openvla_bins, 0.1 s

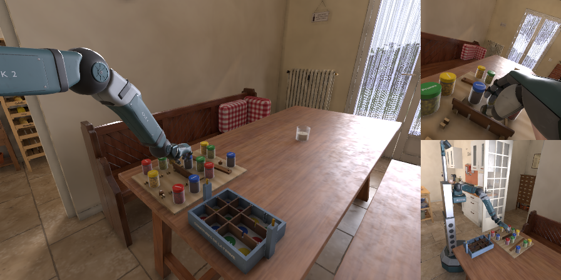R -131 94 982, -9 64 76, 69 -51 52, 16, tips 15 31 124, 24 62 125, 6 62 126. Base. Camera 1303, -2 -92 -39

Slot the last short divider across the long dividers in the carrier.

128 135 132 129 128 128 43 128 128 128 128 128 128 128 128 128 128 128 128
